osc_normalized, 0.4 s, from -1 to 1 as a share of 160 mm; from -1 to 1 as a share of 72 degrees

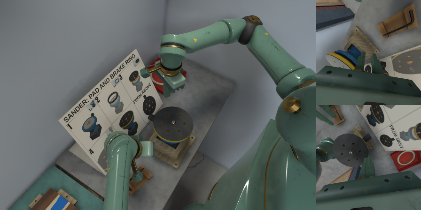R 436 -194 1134, 0 0 -100, 90 -43 0, 0. L 401 -13 1015, -12 -48 -87, 84 42 -35, 19. Base. Camera 209 309 1810, 27 -53 -81, -85 -52 6

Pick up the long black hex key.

[0.000, 0.000, 0.000, 0.000, 0.000, 0.000, 1.00, 0.123, 0.145, -0.198, 0.174, 0.034, -0.370, 0.66, 0.000, 0.000, 0.000]
